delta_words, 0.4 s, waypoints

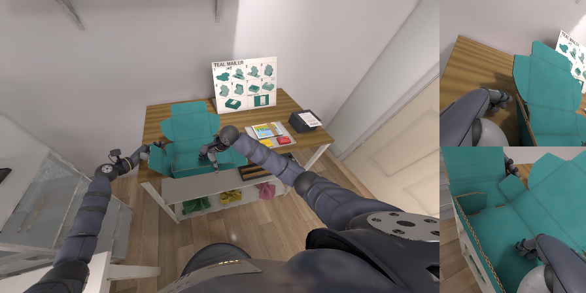R -53 573 374, -3 96 -28, -68 19 71, 96, tips 16 -9 122, 21 106 124, 4 106 125, -13 107 121, -28 104 102. L -275 557 427, 88 42 22, 25 -1 -97, 96, tips 13 14 122, 23 -109 122, 4 -107 125, -12 -107 121, -28 -104 102. Base. Head -14 50. Camera 1424, 0 76 65, 100 0 0

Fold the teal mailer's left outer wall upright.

R right 2 down 14 near 3 tipnear 3 ccw 1 tipright 2 close 1t499501500i500500500m499506500r500500500l500500500 L right 8 up 1 away 45 tipnear 2 cw 5 tipright 3t503498501i498503502m500500500r500499500 B500500500
